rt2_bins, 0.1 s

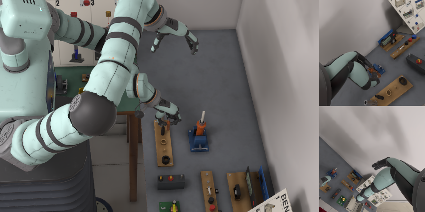R 404 -13 639, 0 0 -100, 100 0 0, 81, tips 13 -10 103, 18 89 104, 3 90 105. L 431 77 174, 6 -14 -99, -100 1 -6, 3, tips 15 -26 91, 15 -46 92, 6 -37 54. Base. Camera 260 -884 1561, 8 60 -80, 100 -8 4

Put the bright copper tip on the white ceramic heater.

0 128 128 128 128 128 128 0 128 128 128 128 128 128 128 128 128 139 132 138 128 128 128 255 128 128 128 128 128 128 128 128 128 128 128 128
